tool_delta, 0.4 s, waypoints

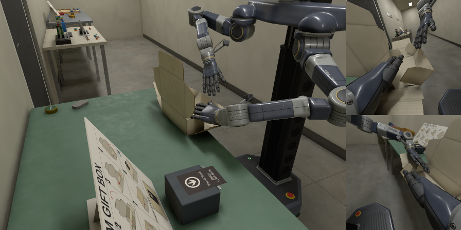R 222 450 1096, 46 88 -13, -32 2 -95, 29, tips 56 104 75, 27 143 97, 4 153 102, -18 145 98, -40 124 84. L 155 514 876, 12 86 50, 68 30 -67, 30, tips 56 -104 74, 27 -143 96, 5 -154 102, -18 -145 97, -40 -123 85. Base. Camera 1328, -1 48 88, 100 2 0

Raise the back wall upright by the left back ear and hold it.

R546499548489510503501t500500500i500500500m500500500r500500500l501499500 L499503505499505498499t500500500m500501501r500500500l498502502 B500500500
